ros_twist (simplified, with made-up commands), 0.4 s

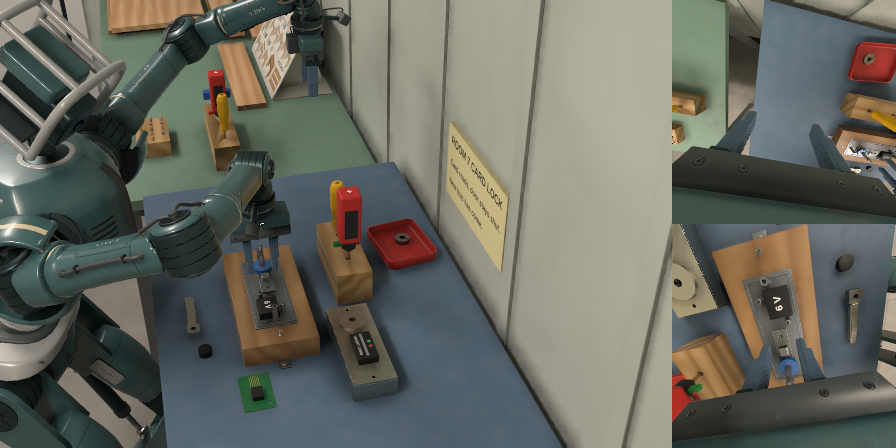R 390 6 958, 1 1 -100, -96 -28 -1, 34. L 452 450 1122, 0 -1 -100, 25 -97 1, 74. Base. Camera 622 -1318 1932, -6 83 -55, 100 5 -2

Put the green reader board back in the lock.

right_twist: {linear: {x: 0.009, y: -0.215, z: -0.018}, angular: {x: -0.01, y: 0.01, z: 0.00}}
right_gripper: {position: 0.034}
left_twist: {linear: {x: 0.000, y: 0.000, z: 0.000}, angular: {x: 0.00, y: 0.00, z: 0.00}}
left_gripper: {position: 0.074}
cmd_vel: {linear: {x: 0.000, y: 0.000}, angular: {z: 0.000}}
